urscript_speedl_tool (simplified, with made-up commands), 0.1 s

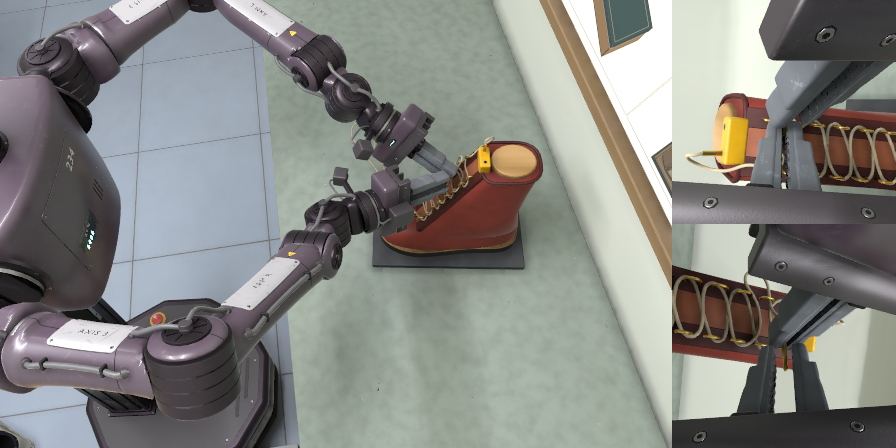R 108 847 576, 89 13 44, 4 -98 20, 12. L 123 849 600, 78 45 -43, -49 87 0, 3. Base. Camera 1103, -7 86 51, 100 8 0

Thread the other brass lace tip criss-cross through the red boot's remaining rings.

right: speedl(in_tool([-0.044, -0.002, -0.045, 0.01, 0.10, 0.07]), a=5)
right: rq_move(215)
left: speedl(in_tool([-0.015, -0.001, -0.008, -0.03, -0.18, -0.06]), a=5)
left: rq_move(254)
set_base([0.000, 0.000, 0.00])
